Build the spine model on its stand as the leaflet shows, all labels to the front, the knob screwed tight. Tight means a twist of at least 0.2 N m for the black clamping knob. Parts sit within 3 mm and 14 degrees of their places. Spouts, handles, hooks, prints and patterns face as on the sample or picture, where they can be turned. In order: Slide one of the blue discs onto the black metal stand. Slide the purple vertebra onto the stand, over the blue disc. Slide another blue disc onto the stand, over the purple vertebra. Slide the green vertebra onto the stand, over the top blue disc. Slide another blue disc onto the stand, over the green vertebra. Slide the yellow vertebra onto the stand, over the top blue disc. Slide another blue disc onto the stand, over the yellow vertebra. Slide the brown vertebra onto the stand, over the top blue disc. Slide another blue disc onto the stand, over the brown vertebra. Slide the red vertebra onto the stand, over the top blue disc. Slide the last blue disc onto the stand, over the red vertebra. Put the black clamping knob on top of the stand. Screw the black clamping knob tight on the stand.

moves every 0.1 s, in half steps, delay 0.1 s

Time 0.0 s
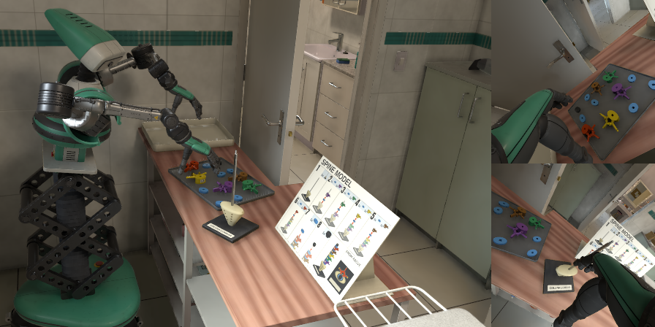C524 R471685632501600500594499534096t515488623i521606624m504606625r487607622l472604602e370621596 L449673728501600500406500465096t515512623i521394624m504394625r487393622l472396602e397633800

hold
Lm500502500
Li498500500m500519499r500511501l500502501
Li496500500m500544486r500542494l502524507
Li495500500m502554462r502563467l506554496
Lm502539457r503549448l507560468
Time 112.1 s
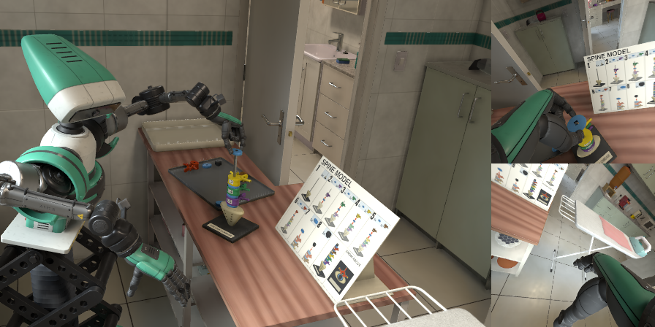C524 R463685472501600500600499501096t515488623i521606624m504606625r487607622l472604602e355621472 L501665636523593471421500438015t516474625i515431626m507456567r490459560l478460554e424650700

L500510500
L500510500
hold
hold
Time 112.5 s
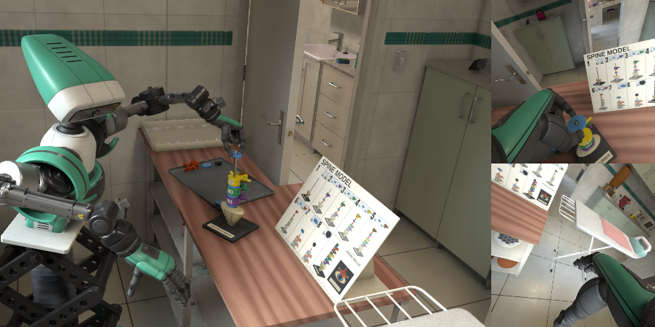C524 R463685472501600500600499501096t515488623i521606624m504606625r487607622l472604602e355621472 L501668636523593471421500438015t516474625i515431626m507456567r490459560l478460554e423650701

hold
L500512500
L500528500
L500552500
L500566500
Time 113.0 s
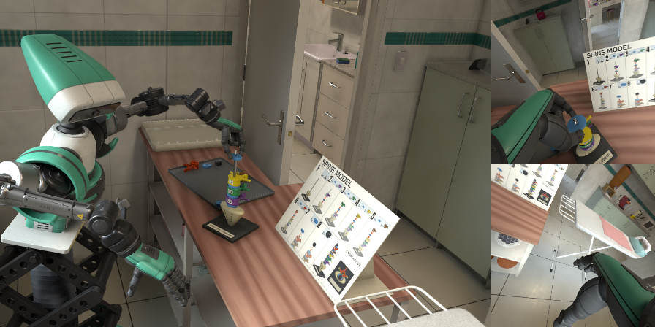C524 R463685472501600500600499501096t515488623i521606624m504606625r487607622l472604602e355621472 L501671636523593471421500438015t516474625i515431626m507456567r490459560l478460554e423652701

L498570501
L497562500e491512505
L498544501
L500526500t500497499i500504499
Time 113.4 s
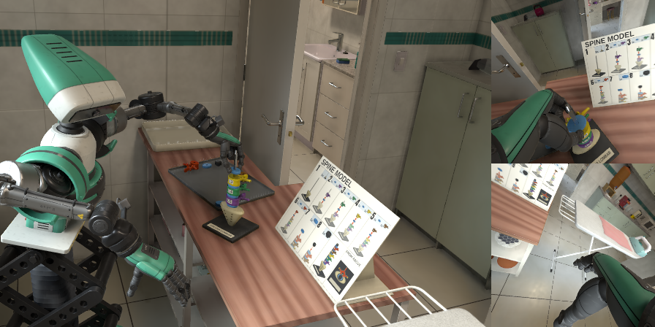C524 R463685472501600500600499501096t515488623i521606624m504606625r487607622l472604602e355621472 L501684636523593471421500438015t516474625i515431626m507456567r490459560l478460554e421656703

L500512500t500499500i500501500
Lt500501500i500499500
Lt500501500i500499500
Lt500502500i500498500
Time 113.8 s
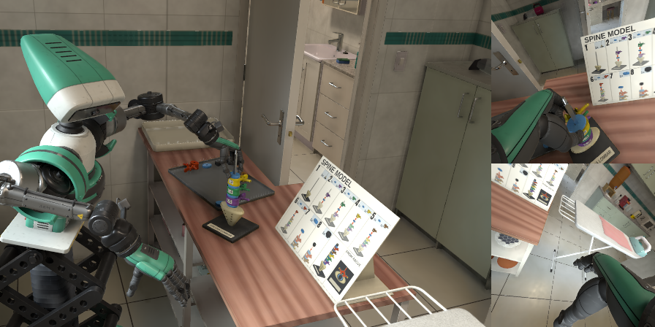C524 R462685472501600500600499501096t515488623i521606624m504606625r487607622l472604602e356621472 L501687636523593471421500438017t516475625i515430626m507456567r490459560l478460554e420656703

Lt500502500i500497500
Lt500506500i500495500m500500501r500500501l500500501
Lt500507500i500494500m500500504r500500502l500500502
Li500496500m500501505
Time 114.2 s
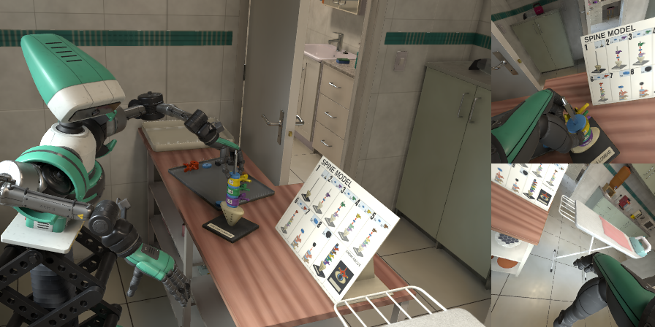C524 R463685472501600500600499501096t515488623i521606624m504606625r487607622l472604602e356621472 L501687636523593471421500438022t515478625i515427626m507456568r490459560l478460554e420656703

Li500499500m500500504r500500502l500500502
Lm500500503r500500502
Lr500500502l500500502
Lr500500502
Lr500500502l501500501
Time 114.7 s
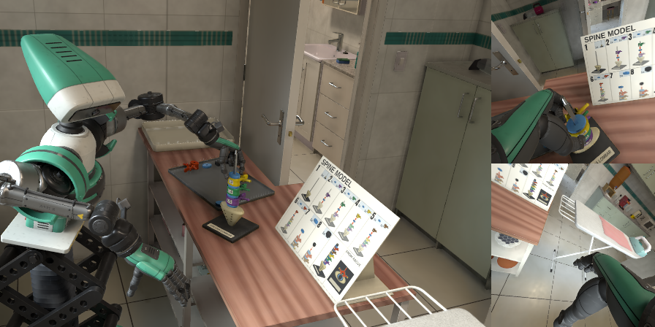C524 R463685472501600500600499501096t515488623i521606624m504606625r487607622l472604602e356621472 L501687636523593471421500438028t515483625i515424626m507456574r490459564l478460558e420656703

hold
Lr500501501l501501501
hold
L498498501r500501501
L495484504
L490470513
L470462539
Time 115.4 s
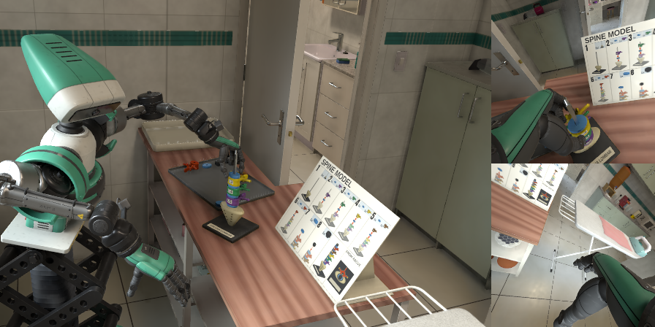C524 R463685472501600500600499501096t515488623i521606624m504606625r487607622l472604602e356621472 L501685636523593471421500438028t515483625i515424626m507456574r490460566l479461559e420656703

L448466566
L438474592
L445490607498496501500t499502500i500498500
L472518613498480501500t499506500i500494500
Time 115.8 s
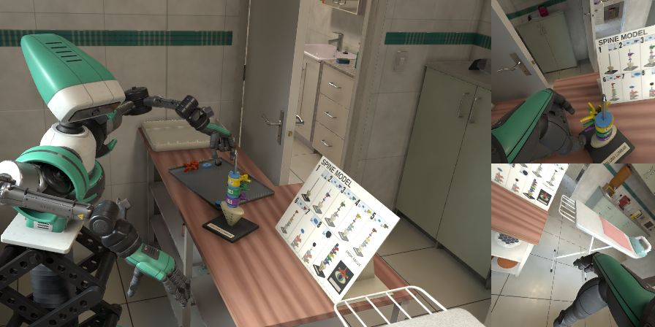C524 R463685472501600500600499501096t515488623i521606624m504606625r487607622l472604602e356621472 L491680651523593471421500438029t515483625i515424626m507456574r490460566l479461559e406655710

L507542612500462500500t500505500
L530560609500452500500
L536564607501448502500
L537564606501446502500
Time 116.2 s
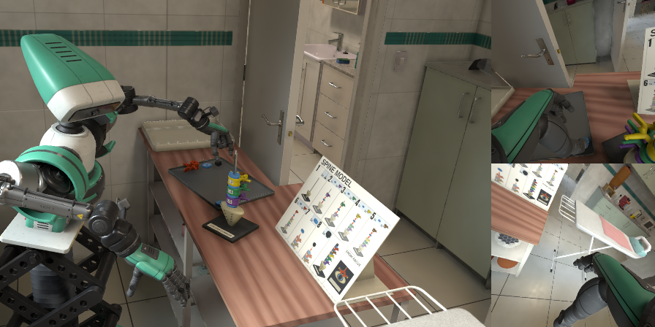C524 R463685472501600500600499501096t515488623i521606624m504606625r487607622l472604602e355621472 L493688674530593477440499420036t515488625i515418626m507456574r490460566l479461559e393656713

L537562606502446499500
L540562606502446499500
L540564606503446500500e545512490
L540564603503446500500
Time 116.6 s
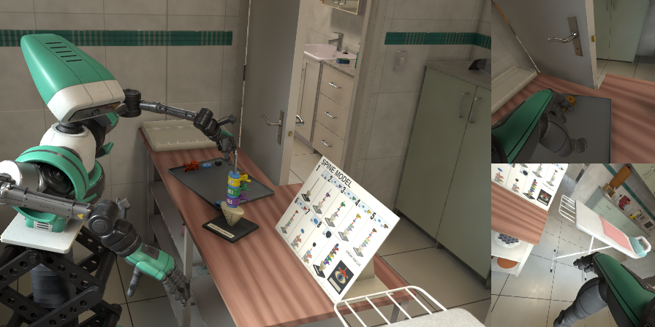C524 R462685472501600500600499501096t515488623i521606624m504606625r487607622l472604602e356621472 L501701696536593489474499404037t515488625i515418626m507456574r490460566l479461559e397658712

L540562603502446499500
L539564601502448499500
L537566598503450500500
L530564580503456500500
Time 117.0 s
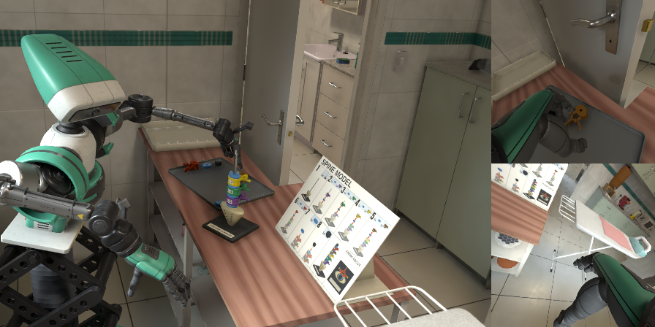C524 R463685472501600500600499501096t515488623i521606624m504606625r487607622l472604602e355621472 L509714718537593503510499400037t515488625i515418626m507456574r490460566l479461559e408662709

L521562562502466499500
L513550539502480499500
L506534523
L502518509e509500495
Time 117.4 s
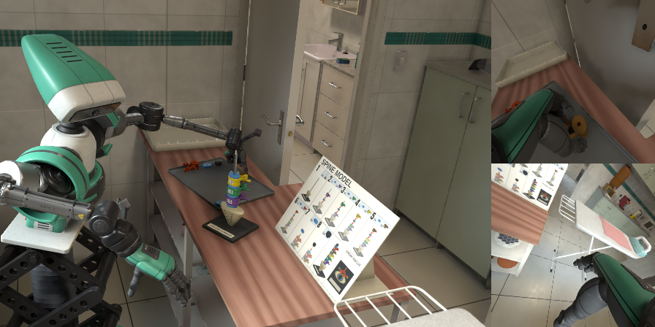C524 R463685472501600500600499501096t515488623i521606624m504606625r487607622l472604602e355621472 L513726730535593511530500405037t515488625i515418626m507456574r490460566l479461559e418667703

hold
hold
hold
L500508503
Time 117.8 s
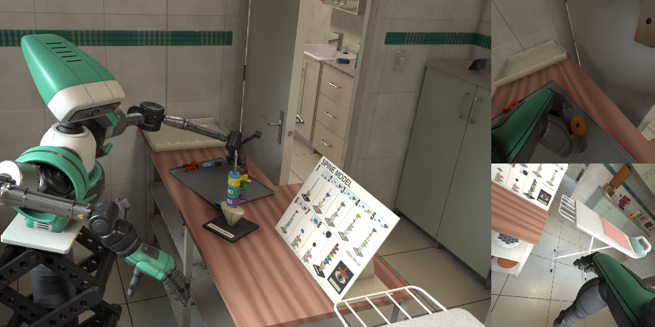C524 R463685472501600500600499501096t515488623i521606624m504606625r487607622l472604602e355621472 L513727731536593511530500405037t515488625i515418626m507456574r490460566l479461559e419667703

L499520506500502500500
L498528504
L498530504500502500500t500496500i500502500
L500526503t500490500i500508500
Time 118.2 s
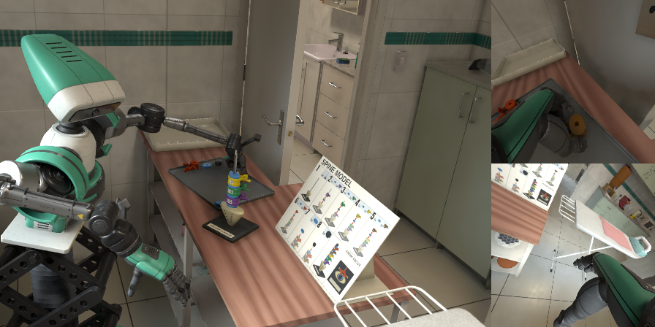C524 R463685472501600500600499501096t515488623i521606624m504606625r487607622l472604602e355621472 L513731732536593511529500404036t515488625i515418626m507456574r490460566l479461559e420668703

L498520501t500494500i500511500
L499512498t500496500i500506500
Lt500498499i501504499
Lt500490498i501509498m500500498r500500498l500500499
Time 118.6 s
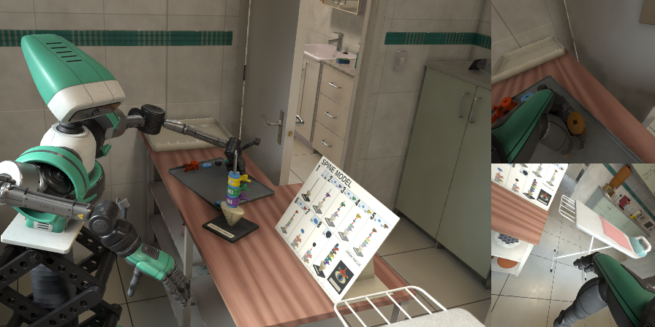C524 R463685472501600500600499501096t515488623i521606624m504606625r487607622l472604602e355621472 L512735732536593511529500404027t515483625i515425626m507456574r490460566l479461559e420669702

Lt501483497i502516497m500500497r500500497l501500497
L500496500t501482497i502517497m500500497r500500497
L500482500t501482496i502518496m500500497r500500497l501499497
L500460500500504500500m500500497r500500497
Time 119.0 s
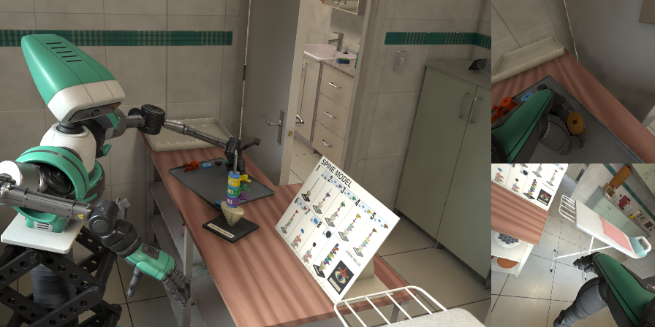C524 R463685472501600500600499501096t515488623i521606624m504606625r487607622l472604602e355621472 L512735732536593511529500404025t515481624i515426625m507456571r490460563l479461557e420669702

L501434494500518500500m500500497r500500497l500500498
L499416488500534500500m500500497r500500497l500500498
L498412468499548498500
L496420450499558498500m500500497r500499497l500499498
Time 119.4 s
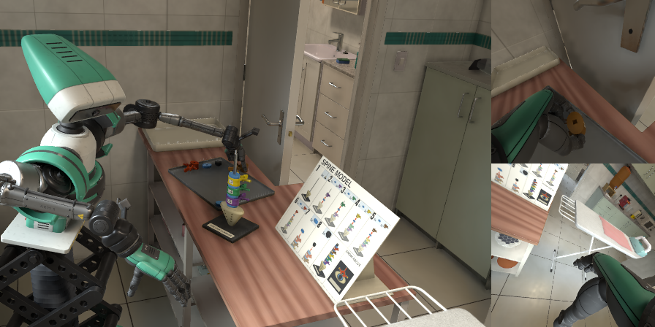C524 R463685472501600500600499501096t515488623i521606624m504606625r487607622l472604602e355621472 L512721730537593505513500401025t515481624i515426625m507456567r490460559l479460554e415665706

L496428434500562500500
L497432428500564500500
L497434426498564501500m500499498r500499499l500499499
L497434426498562501500
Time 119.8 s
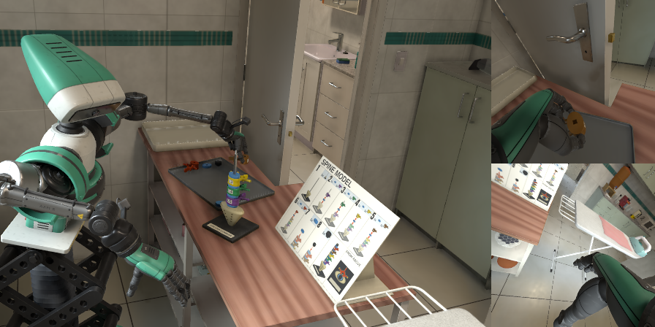C524 R463685472501600500600499501096t515488623i521606624m504606625r487607622l472604602e355621472 L511706716536593489470501405025t515481624i515426625m507456564r490459557l478459552e403660711

L497436426498562501500
L497434426497564500500r500499499
L499434424497564500500
L500434426497564500500
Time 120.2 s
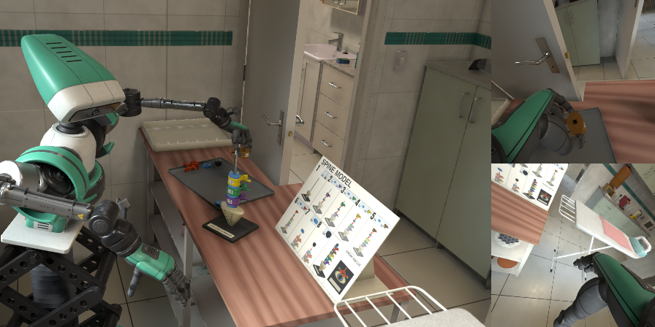C524 R463685472501600500600499501096t515488623i521606624m504606625r487607622l472604602e356621472 L510693700527593475432500427026t515481624i515426625m507455563r490458556l478458551e397658713

L502434425499564498500
L499434424500564500500e520486497
L501434423498562501500
L501432423498562501500
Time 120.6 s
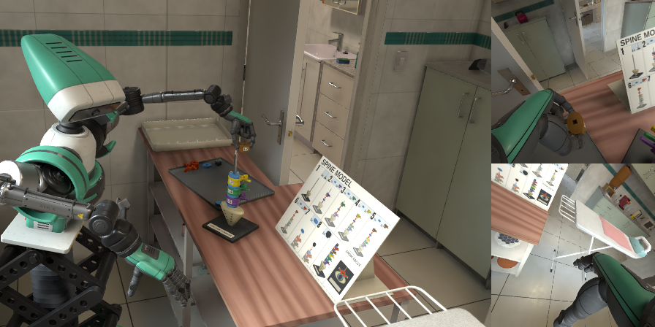C524 R463685472501600500600499501096t515488623i521606624m504606625r487607622l472604602e355621472 L510680684513593466407500464026t515481624i515426625m507455563r490458556l478458551e399656712

L501436423498564501500
L501434423499564498500
L501434420499564498500
L500438419500562500500
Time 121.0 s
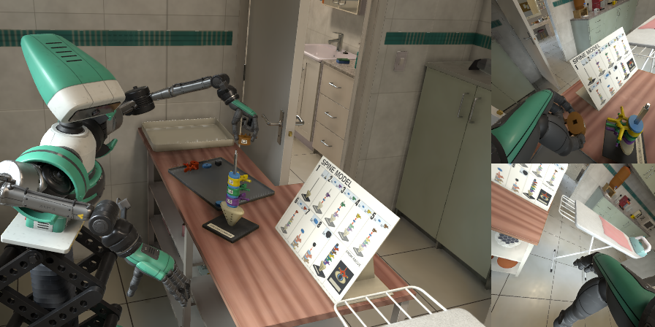C524 R463685472501600500600499501096t515488623i521606624m504606625r487607622l472604602e356621472 L509666668497593463400500508026t515481624i515426625m507455563r490458556l478458551e409654709

L499446414500562500500e573476460
L498460410500562500500
L499480414500554500500
L499498424498544501500
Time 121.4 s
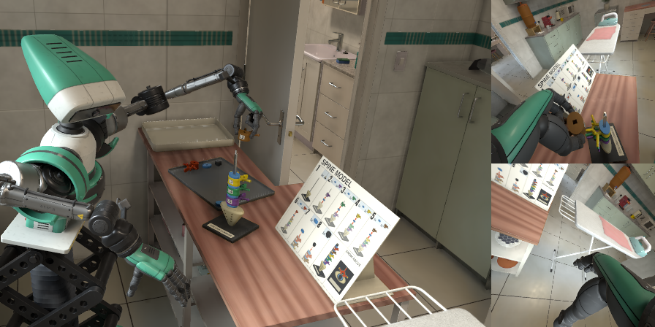C524 R463685472501600500600499501096t515488623i521606624m504606625r487607622l472604602e356621472 L508656650481593468413500550026t515481624i515426625m507455563r490458556l478458551e423650701

L498510443498526501500
L497514461500512500500t503482497r499499500
L498508481
L498502494
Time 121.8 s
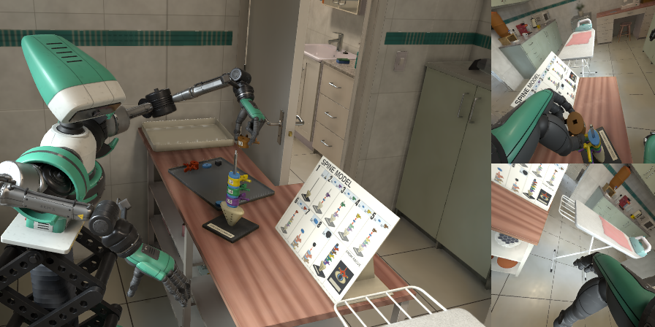C524 R463685472501600500600499501096t515488623i521606624m504606625r487607622l472604602e355621472 L507658640476593472423499564026t516481624i515426625m507455563r490457556l478458551e430650695

L500500500499498498500
L500500500
hold
hold
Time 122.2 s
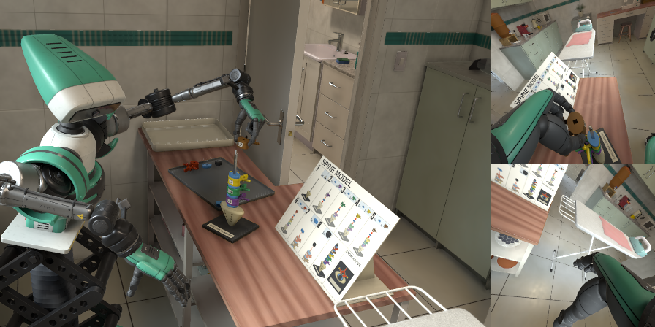C524 R463685472501600500600499501096t515488623i521606624m504606625r487607622l472604602e355621472 L507658639477593471423500563026t516481624i515426625m507455563r490457556l478458551e430650696

L496500498t500482496
L492500496
L489500493
L489498493
L489498493
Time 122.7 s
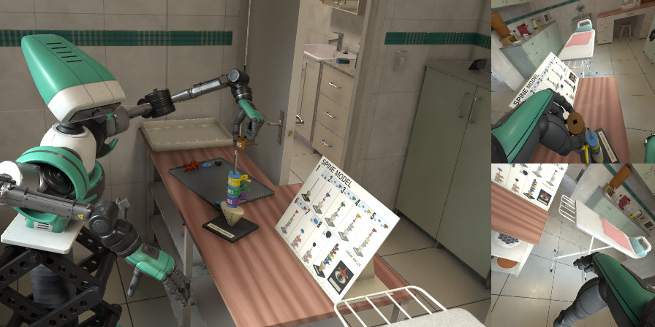C524 R463685472501600500600499501096t515488623i521606624m504606625r487607622l472604602e355621472 L506658639477593471422500563026t515481624i515426625m507455563r490457556l478458551e429651696

L489500493
L489500493
L491500492
L492500493500498500500
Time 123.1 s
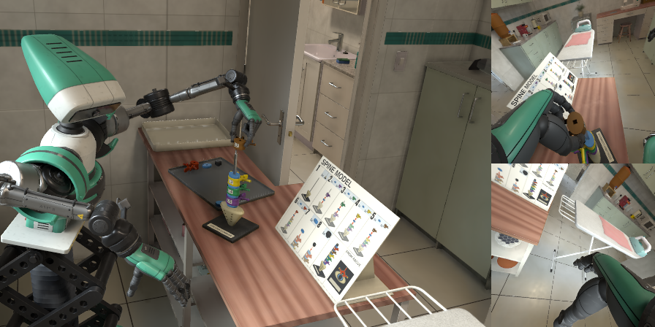C524 R463685472501600500600499501096t515488623i521606624m504606625r487607622l472604602e355621472 L504659637477593471422500563026t515481624i515426625m507455563r490457556l478458551e428651697

L491500495
L492502496
L495506497
L498510497
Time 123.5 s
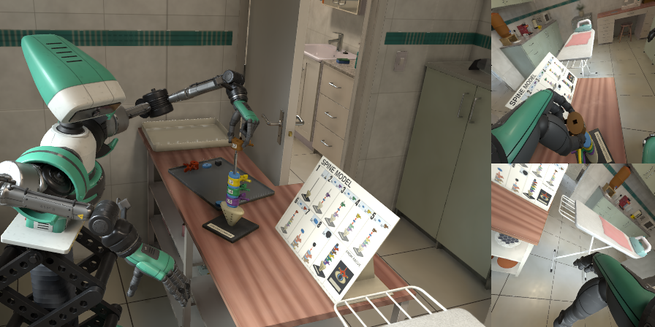C524 R463685472501600500600499501096t515488623i521606624m504606625r487607622l472604602e355621472 L502659636477593471422500562026t515481624i515426625m507455563r490457556l478458551e427651698

L499510498
L500510500
L500512500
L500512500
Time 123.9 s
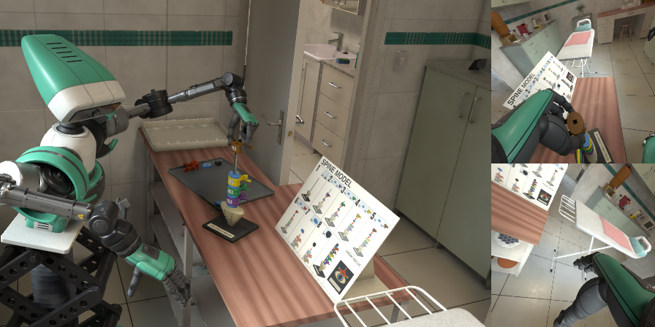C524 R463685472501600500600499501096t515488623i521606624m504606625r487607622l472604602e355621472 L502661636477593471422500563026t515481624i515426625m507455563r490457556l478458551e427652699

L498512501
L498510501
L500510500
L500510500
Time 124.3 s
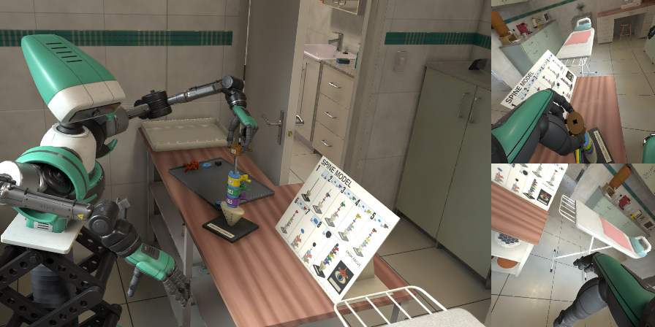C524 R463685472501600500600499501096t515488623i521606624m504606625r487607622l472604602e355621472 L502664636477593471422500562026t515481624i515426625m507455563r490457556l478458551e426653699

L500512500
hold
hold
hold
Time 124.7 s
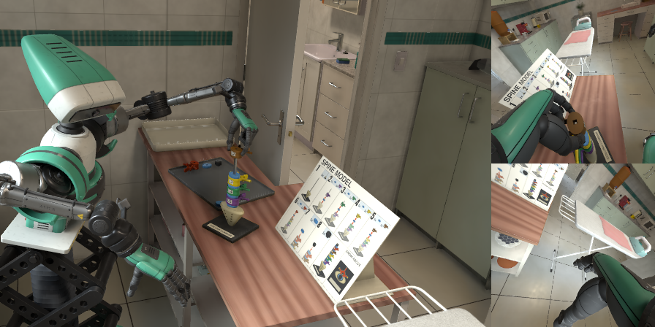C524 R463685472501600500600499501096t515488623i521606624m504606625r487607622l472604602e355621472 L502666636477593471422500563026t515481624i515426625m507455563r490457556l478458551e426654699

L500510500
L500524500e494502505
L500546500e491508507
L498558501
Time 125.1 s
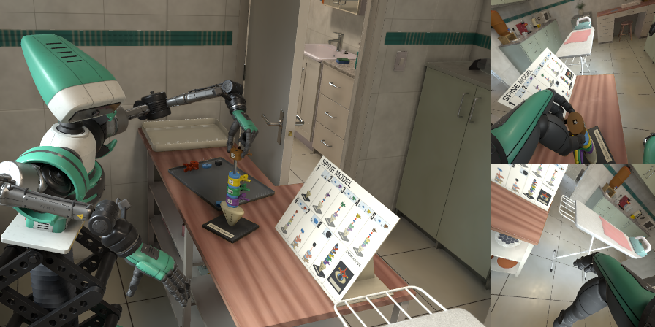C524 R463685472501600500600499501096t515488623i521606624m504606625r487607622l472604602e355621472 L502668636477593471422500562026t515481624i515426625m507455563r490457556l478458551e425655700

L498560501
L500550500
L499536498
L499524498t502486498i501513498
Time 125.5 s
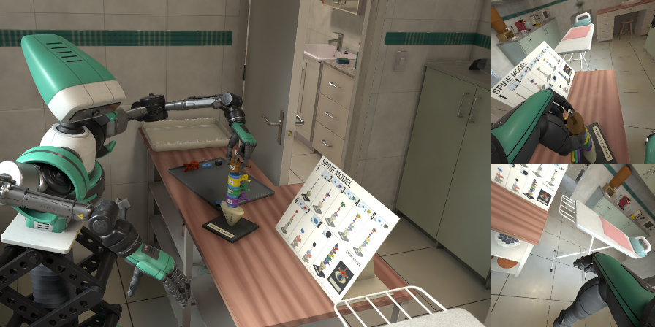C524 R463685472501600500600499501096t515488623i521606624m504606625r487607622l472604602e355621472 L502679636477593471422500563026t515481624i515426625m507455563r490457556l478458551e423658701

L500510500t500495499i500504499
Lt500501500i500499500
Lt499501500i500499500
Lt499502500i500499500
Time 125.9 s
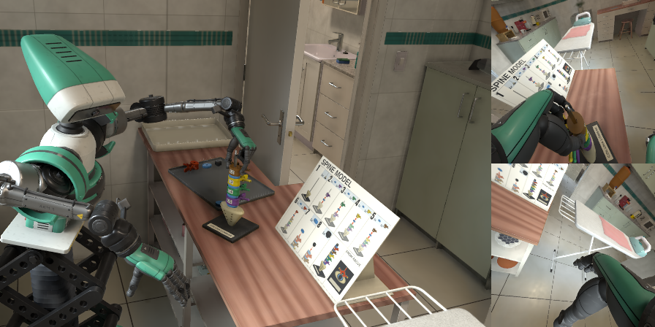C524 R462685472501600500600499501096t515488623i521606624m504606625r487607622l472604602e355621472 L502682636477593471422501562028t516482624i515424625m507455563r490457556l478458551e422659702

Lt499502500i500498500
Lt500505500i501495500m500500502r500501501l500501501
Lt500506500i500494500m500501506r500502504l500500503
Lt500504500r500501503l501502505
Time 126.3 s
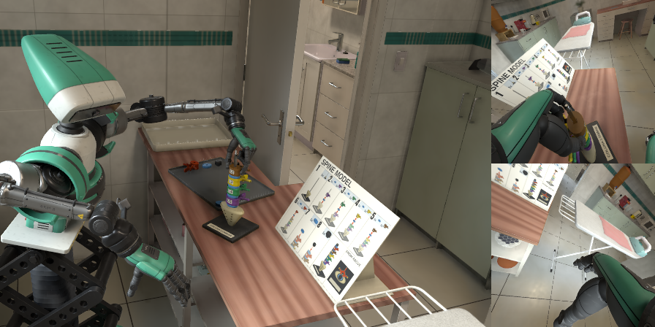C524 R463685472501600500600499501096t515488623i521606624m504606625r487607622l472604602e356621472 L502683636477593471422500562032t515485624i515422625m507455563r490457556l478459551e422659702

Li500498500m500500506r500501506l501501503
Lm500500506l501502503
Lr500501505l501501503
Lr500500502
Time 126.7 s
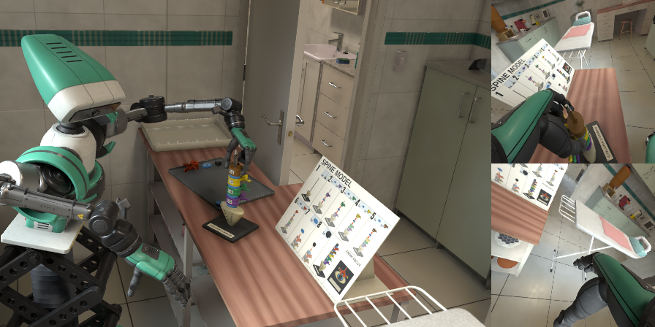C524 R463685472501600500600499501096t515488623i521606624m504606625r487607622l472604602e355621472 L502683636477593471422500562038t515489624i515417625m507456572r490460563l478460556e422659702

Lr500500502l500500502
hold
L500498500
L504484505
L508468514
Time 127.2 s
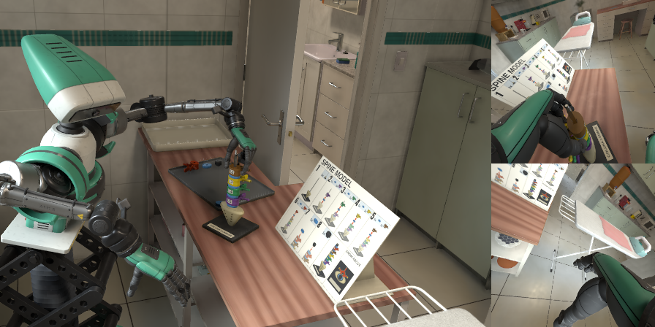C524 R463685472501600500600499501096t515488623i521606624m504606625r487607622l472604602e355621472 L502682636477593471422500563038t515489624i515417625m507456574r490460566l478461559e422659702

L527454540
L539452566500498500500
L523460578501482502500
L493472579500464500500t500497500i500503500e454484532
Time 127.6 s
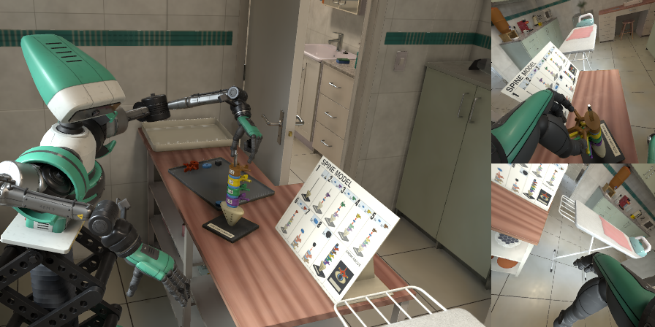C524 R463685472501600500600499501096t515488623i521606624m504606625r487607622l472604602e355621472 L508674645477593470421500561038t515489624i515417625m507456574r490460566l478461559e425657700

L468494569500450500500t500495500i500505500e419492549
L457514555500442500500i500505500e402498550
L461540541500438500500t500496500i500504500
L468552533500438500500t500499500
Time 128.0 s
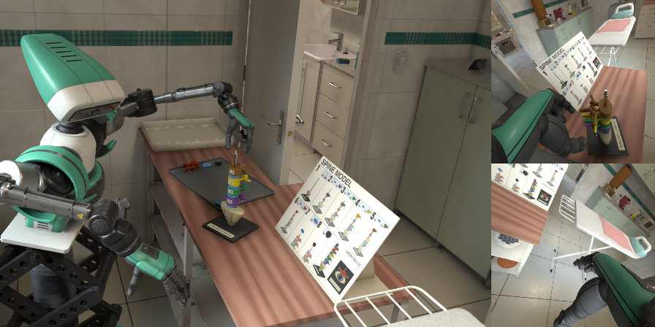C524 R462685472501600500600499501096t515488623i521606624m504606625r487607622l472604602e356621472 L502674658489593464404500529031t515485624i515422625m507456574r490460566l478461559e411655708

L473562527501438502500t500493499i500507499m500500499r500500499l501500499
L476564521501438502500t500499500i500501500m499500500r501500500l501500500
L476564519500438500500t501493499i501507499m500500499r500500499l500500499
L478564517500438500500t500501500i500497500m500500501r500500501l500500501
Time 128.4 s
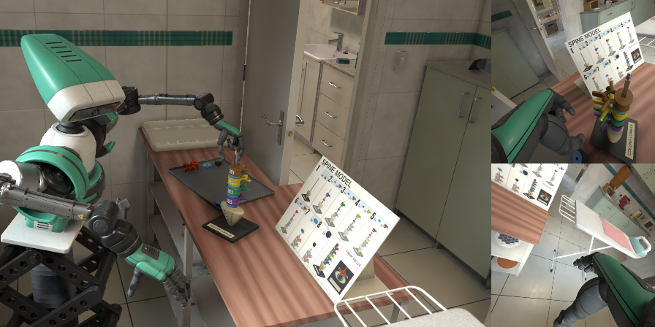C524 R463685472501600500600499501096t515488623i521606624m504606625r487607622l472604602e356621472 L498686663505593463401500485025t515481624i515427625m506456573r490460566l479461559e396656713

L481564518500438500500
L484566515500438500500i499496501
L486568514500438500500
L486568514501438502500
